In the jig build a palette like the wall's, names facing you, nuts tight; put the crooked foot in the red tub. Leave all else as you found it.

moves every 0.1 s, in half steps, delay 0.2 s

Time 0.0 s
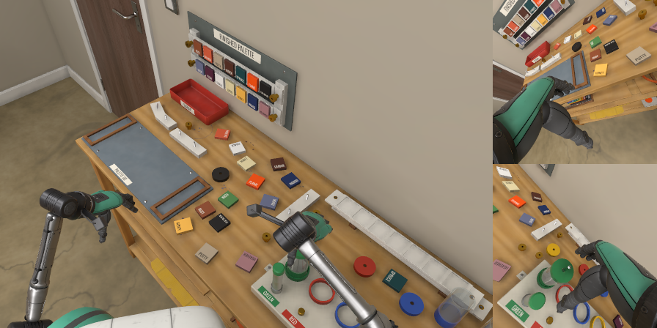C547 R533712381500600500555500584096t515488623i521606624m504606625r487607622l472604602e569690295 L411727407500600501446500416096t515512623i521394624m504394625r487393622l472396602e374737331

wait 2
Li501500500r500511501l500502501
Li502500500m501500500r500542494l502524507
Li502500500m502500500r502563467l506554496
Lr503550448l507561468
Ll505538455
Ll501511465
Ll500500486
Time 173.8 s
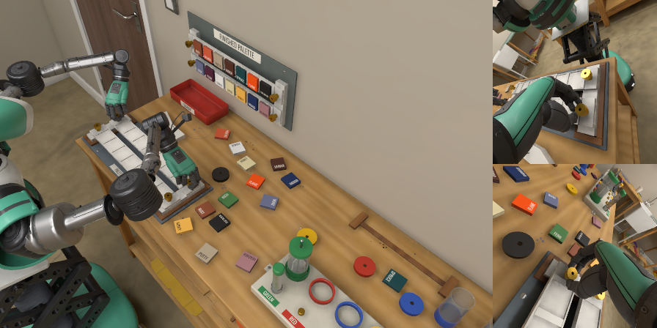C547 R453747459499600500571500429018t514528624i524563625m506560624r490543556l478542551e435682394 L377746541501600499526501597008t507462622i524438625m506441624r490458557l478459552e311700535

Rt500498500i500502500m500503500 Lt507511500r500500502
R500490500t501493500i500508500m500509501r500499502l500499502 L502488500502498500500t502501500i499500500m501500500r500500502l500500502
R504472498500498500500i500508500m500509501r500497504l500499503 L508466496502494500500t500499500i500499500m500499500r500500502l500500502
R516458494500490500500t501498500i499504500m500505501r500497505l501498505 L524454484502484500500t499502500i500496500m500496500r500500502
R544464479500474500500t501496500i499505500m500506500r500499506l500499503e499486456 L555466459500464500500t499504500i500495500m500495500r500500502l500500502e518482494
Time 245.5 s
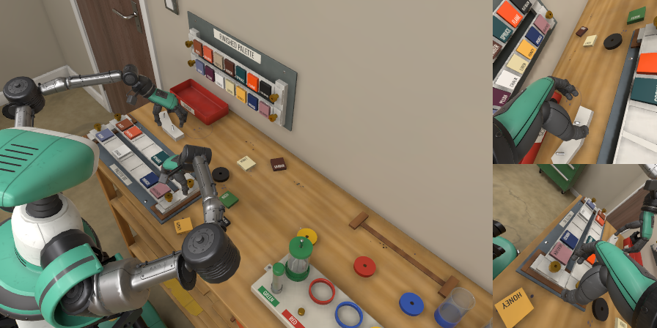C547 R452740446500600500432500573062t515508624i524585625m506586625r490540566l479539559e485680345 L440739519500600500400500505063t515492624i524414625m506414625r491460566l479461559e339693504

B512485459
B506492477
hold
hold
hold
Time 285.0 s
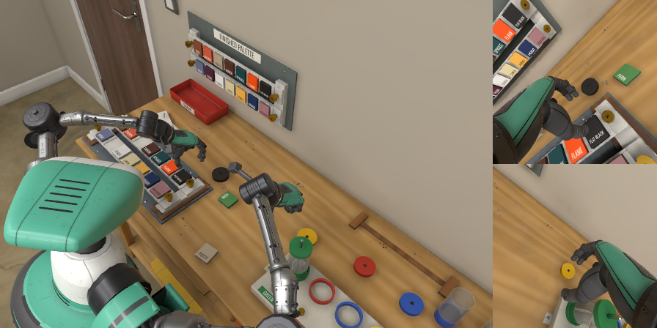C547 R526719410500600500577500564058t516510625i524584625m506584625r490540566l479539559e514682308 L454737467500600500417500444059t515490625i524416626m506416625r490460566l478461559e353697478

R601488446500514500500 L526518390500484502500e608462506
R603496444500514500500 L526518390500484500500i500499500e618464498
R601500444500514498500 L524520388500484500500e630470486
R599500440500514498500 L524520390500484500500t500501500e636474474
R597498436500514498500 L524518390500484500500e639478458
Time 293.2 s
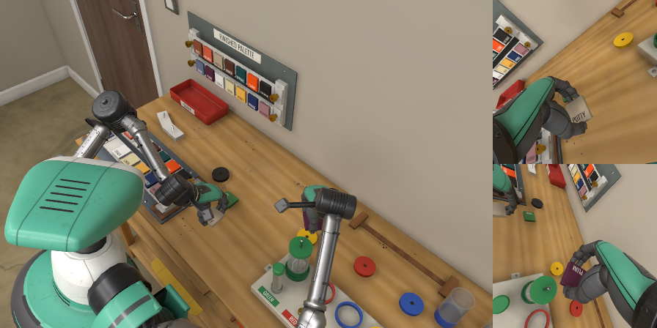C547 R537705395500600499496501600046t515516624i524576625m506576626r490543556l478542551e514689299 L474733417500600500433500426046t515484624i524423625m506423625r490457556l478458551e407681467

hold
hold
B500504500
B500512500
B500523500
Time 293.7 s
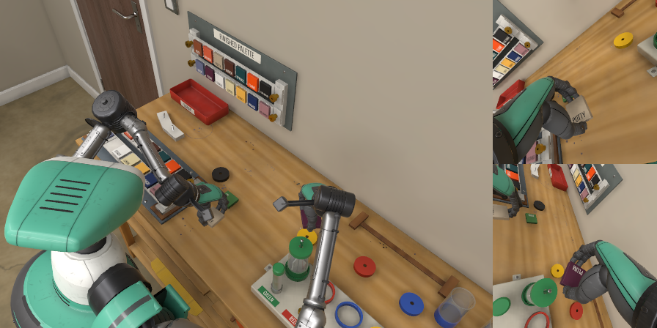C547 R537705395500600500496500600046t515516624i524576625m506576626r490543556l478542551e513689300 L474733417500600500433500426046t515484624i524423625m506423625r490457556l478458551e406681468

B500532500
R492496508 B500540500
B500547500
B500554500
B500560499
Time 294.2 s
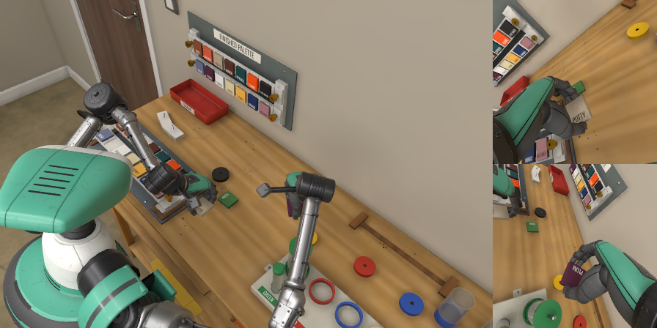C547 R526705407500600500496500600046t515516624i524576625m506576626r490543556l478542551e502689312 L463733430500600500433500426046t515484624i524423625m506423625r490457556l478458551e395681480

B500565499
B500569500
B500571500
B500572500
B500572500
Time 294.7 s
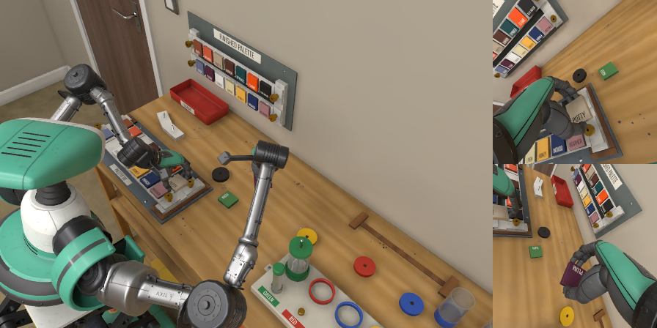C547 R503705432500600500496500600046t515516624i524576625m506576626r490543556l478542551e479689337 L440733454500600500433500426046t515484624i524423625m506423625r490457556l478458551e373681505

B500570500
B501568500
B501564500
B500559500
B500552499
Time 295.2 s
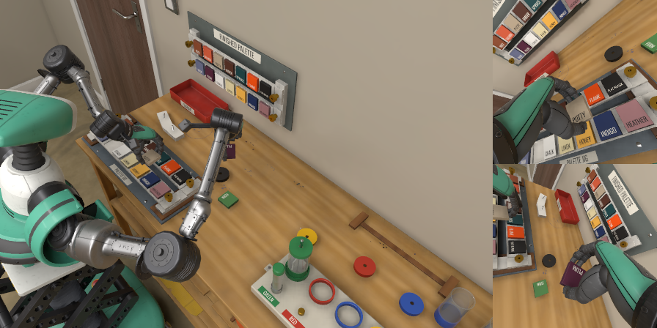C547 R479705459500600500496500600046t515516624i524576625m506576626r490543556l478542551e456689363 L416733481500600500433500426046t515484624i524423625m506423625r490457556l478458551e349681532

B500545500
B500537500
B500529500
B500520500
B500510500
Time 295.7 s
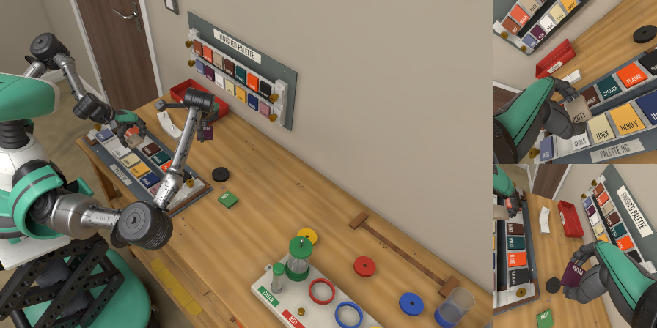C547 R464705475500600499496501600046t515516624i524576625m506576626r490543556l478542551e441689379 L401733497500600500432500426046t515484624i524423625m506423625r490457556l478458551e334681548

hold
hold
hold
hold
hold
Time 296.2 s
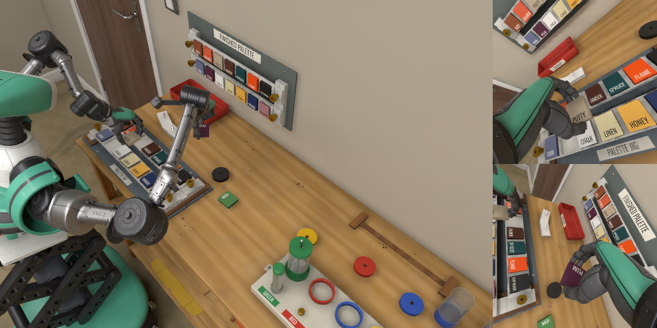C547 R463705476500600500496500600046t515516624i524576625m506576626r490543556l478542551e439689381 L400733498500600500432500426046t515484624i524423625m506423625r490457556l478458551e333681549

hold
hold
L502500502
L508500524500504500500
L515502548500510500500
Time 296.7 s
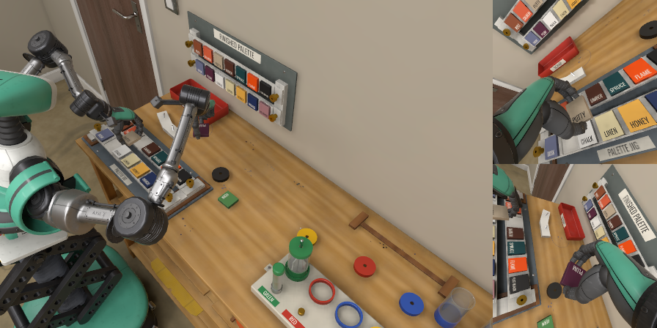C547 R463705476500600500496500600046t515516624i524576625m506576626r490543556l478542551e439689381 L400733499500600500432500426046t515484624i524423625m506423625r490457556l478458551e332681550

L519520564500512500500
L519540564500512500500
L515548542
L506544516
L500534500e502508502
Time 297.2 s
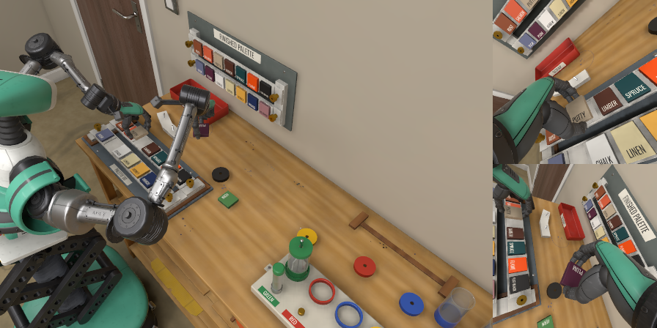C547 R463705477500600500496500600046t515516624i524576625m506576626r490543556l478542551e439689381 L404740512500600500426499432046t515484624i524423625m506423625r490457556l478458551e325687556

L498526498
L498514500
hold
hold
L500500498
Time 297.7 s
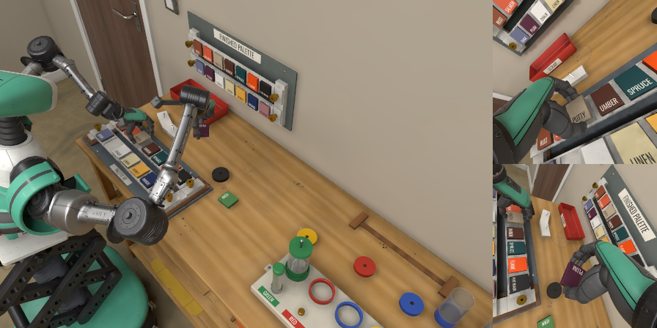C547 R463705477500600500496500600046t515516624i524576625m506576626r490543556l478542551e439690381 L404746512500600500427500432046t515484624i524423625m506423625r490457556l478458551e325689556

Ri498490498m500490497
L500502498502502498500
L498506496502502496500
Rt501521496i499490498m500490497 L498508496
L498508498
Rt501523496i499489498m500489497 L500506500
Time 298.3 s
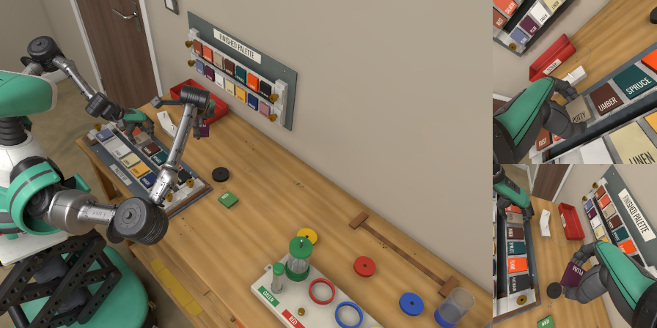C547 R463705477500600500496500600046t515515624i523576625m506576625r490543556l478542551e439690381 L404747512502600501426502433046t515484624i524423625m506423625r490457556l478458551e326690556

L500506500t501484498i499508499m500507499
L500506500t500495500i500503500m500502500
Rt502522496 Lt500501500i500499500m500499500
L500504500i500498500
L500504500t500501500i500498500m500498500
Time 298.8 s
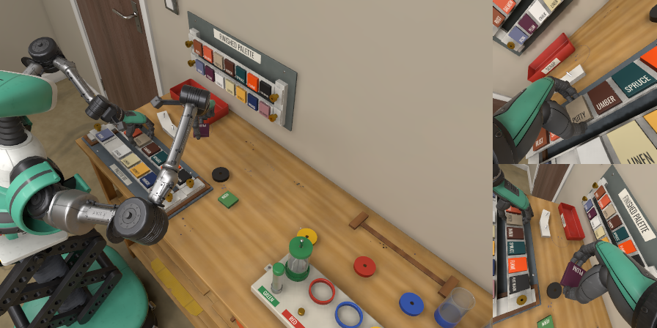C547 R463705477500600500496500600046t514515624i523576625m506576625r490543556l478542551e439690381 L404748512502600501426502433047t515486625i524423626m506423625r490457556l478458551e326690556

Lt500501500i500497500m500497501
Lt500504500i500495500m500493501r500501501l500501501
Lm500491501r501503503l500500503
Lm500490501r500502506l500501503
Lt500500499m500498500l501503504
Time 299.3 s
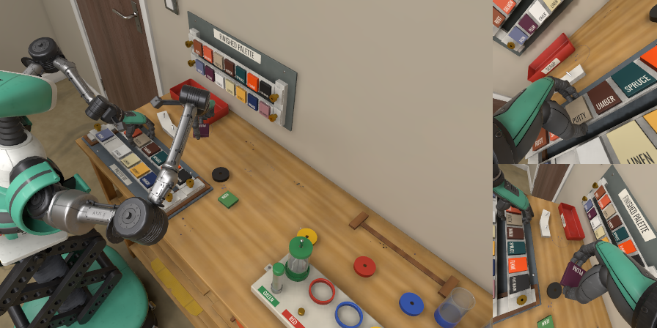C547 R463705476500600500496500600046t514515624i523576625m506576625r490543556l478542551e439690381 L404748512502600501426502433055t515489625i524418626m506420625r490458557l478459552e326691556

Lt500499500m500502500r500500503l501502505
R490502502500494500500 L498488502500502500500r500500502
R476510508500482500500 L498468506500506500500r500500502l500499503
R454520517500464500500 L496456528500518500500r500500502l500500502
R434530525500448500500t501521496i500490498m500490497 L491462562500536500500r500500502
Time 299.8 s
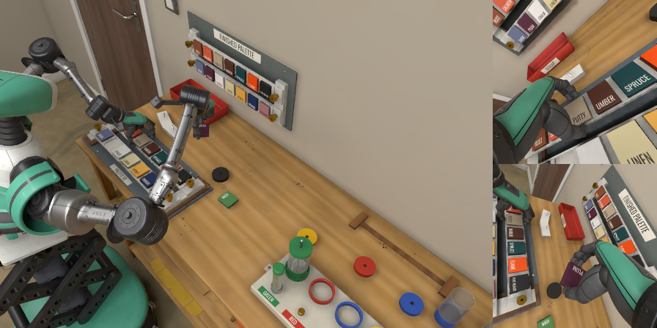C547 R461705477500600500493500600046t514515624i523576625m506576625r490543556l478542551e439690382 L404747512502600501425502434058t515490625i524417625m506416625r490460563l479461558e325690557

R418538531500436500500 L483472590500550500500r500500502e382518532
R407542535500428500500 L480476602498556500500e376522524
R403544536500424502500 L482474604498558500500
R401544536500422502500e513498564 L484474604500560500500
R403546536500422502500e513498572 L484476598502558500500
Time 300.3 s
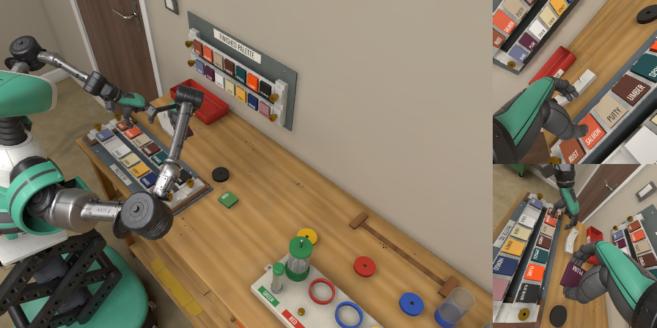C547 R442714484501600500445501583046t514515624i524576625m507576625r490543556l478542551e442691390 L401739531501600500406501465058t515490625i524417625m506417625r490460566l478461560e299694562

R403546536500422500500e511500582 L483478590502552500500
R403546536500422500500e509510592 L487482572500542500500
R401544536500422502500e504512600 L491488552500530500500
R401544538500422502500e496514608 L494494528502520500500
R403544538500422502500e484510616 L498494512
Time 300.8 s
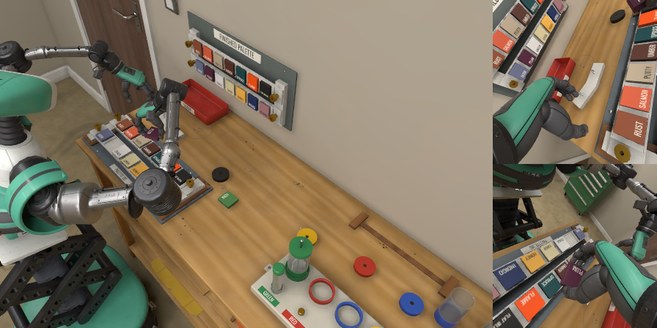C547 R417726494501600500404501528046t514515624i524576625m507576625r490543556l478542551e445692412 L397733553501600499400501508058t515490625i524417625m506417625r490460566l478461560e290698562

R401546536500422500500e474512618
R403544536502424500500e464514617
R410542531502430502500e456514611
R424534529500440502500
R440526521500454500500
